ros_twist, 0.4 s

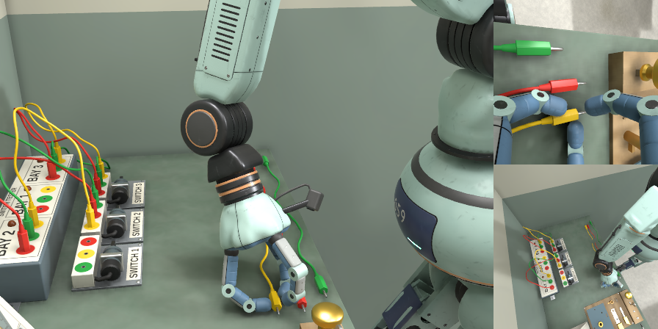R 318 181 9, -27 45 -85, 52 81 26, 22, tips 0 -19 132, 17 9 132, -17 9 132. Base. Camera 455 749 483, -14 -90 -42, -99 15 0

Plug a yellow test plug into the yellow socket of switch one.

twist: {linear: {x: 0.029, y: -0.010, z: -0.001}, angular: {x: 0.00, y: -0.01, z: -0.67}}
gripper: {position: 0.004}
thumb: {thumb_x: 0.000, thumb_y: 0.014, thumb_z: -0.005}
index: {index_x: -0.013, index_y: -0.007, index_z: -0.007}
middle: {middle_x: 0.013, middle_y: -0.007, middle_z: -0.006}
cmd_vel: {linear: {x: 0.000, y: 0.000}, angular: {z: 0.000}}
